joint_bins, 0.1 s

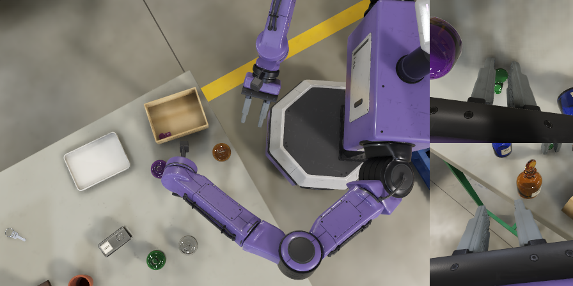R joints 131 23 51 125 39 2 76, 389 104 107, 14 81 -57, 98 -18 0, 36. L joints 110 46 58 86 75 91 -92, 567 292 13, 1 7 -100, -99 17 0, 21. Torso joints 675. Camera 470 323 1265, 1 -12 -99, -100 -8 -1

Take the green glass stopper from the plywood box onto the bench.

135 114 127 113 138 116 137 99 128 128 128 128 128 128 127 98 128
